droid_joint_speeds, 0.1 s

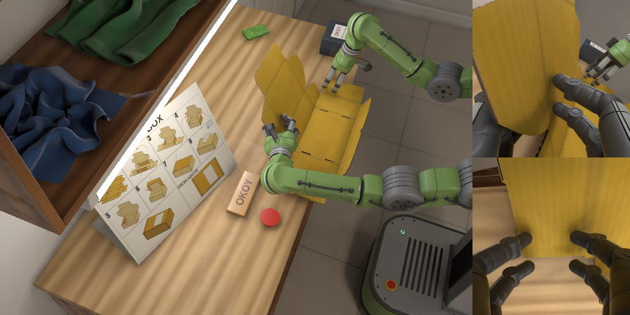R joints 4 7 47 63 51 -132 -43, 596 -224 882, 20 2 -98, 3 100 3, 39, tips 19 -27 146, 18 28 147, -18 28 146, -18 -28 146. L joints 13 29 26 37 110 -106 61, 682 93 965, 27 -93 -24, -85 -35 40, 6, tips 18 8 147, 18 -14 147, -18 -10 146, -18 10 147. Torso joints 676. Base. Camera 472 966 1999, 22 -55 -81, -92 -38 0

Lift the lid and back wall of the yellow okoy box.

[0.00, 0.00, 0.00, 0.00, 0.00, 0.00, 0.00, 0.65, 0.000, 0.000, 0.000, 0.000, 0.000, 0.000, 0.000, 0.000, 0.000, 0.000, 0.000, 0.000, 0.06, -0.21, 0.12, 0.26, 0.28, -0.50, -0.49, 0.99, 0.000, 0.000, 0.000, 0.000, 0.000, 0.000, 0.000, 0.012, 0.000, 0.000, 0.000, 0.000, 0.000, 0.000, 0.000, 0.00]
